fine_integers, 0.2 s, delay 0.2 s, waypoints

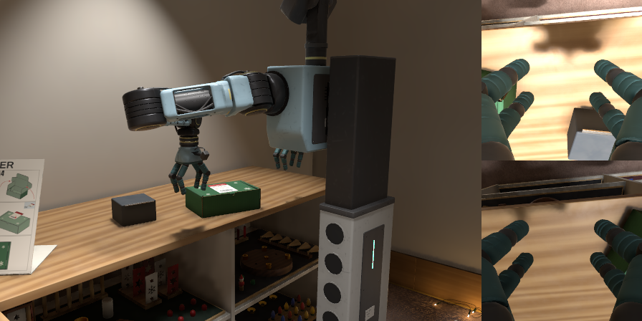R 349 -235 912, 1 1 -100, -1 100 1, 60, tips 19 -38 131, 19 38 131, -19 38 131, -19 -38 131. L 347 239 902, 0 0 -100, 0 100 0, 59, tips 19 38 131, 19 -38 131, -19 -37 131, -19 38 131. Base. Camera -724 1006 1230, 72 -67 -18, -68 -74 0
34933,-23535,91185,-89,31358,92,5970,1854,-3802,13105,1857,3788,13084,-1857,3807,13089,-1857,-3849,13098,34680,23858,90200,-64,-31396,43,5889,1863,3753,13078,1857,-3756,13099,-1857,-3742,13133,-1857,3772,13113,0,0,0

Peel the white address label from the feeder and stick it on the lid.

34840,-23946,91124,-3,31404,-10,6002,1855,-3822,13106,1857,3825,13085,-1857,3785,13092,-1857,-3865,13149,34709,23877,90178,-172,-31427,-45,5917,1863,3776,13079,1857,-3795,13100,-1857,-3781,13134,-1857,3787,13077,-12,30,2
